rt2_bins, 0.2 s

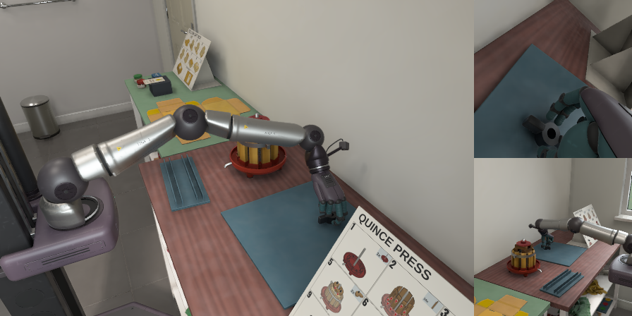R 739 -197 33, 0 0 -100, -2 -100 0, 37, tips 15 22 124, 24 74 125, 6 74 125, -10 40 66, -21 39 59. Base. Camera 210 -824 736, 30 79 -53, 92 -39 -5

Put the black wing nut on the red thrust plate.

0 128 128 128 128 128 128 172 128 128 128 128 127 128 128 127 128 128 128 129 128 128 128 128 128 128
